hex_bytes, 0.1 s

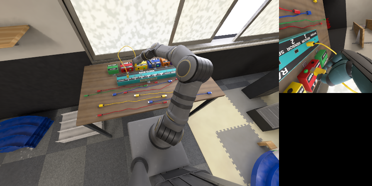R -28 496 579, -16 83 53, -97 -3 -24, 3, tips 14 29 104, 13 52 105, 6 38 53. Base. Camera 626, 0 85 53, 100 0 0

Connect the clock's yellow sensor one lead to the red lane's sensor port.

78F88C8978047DC7FFFFF800800800800800800800800800800800800
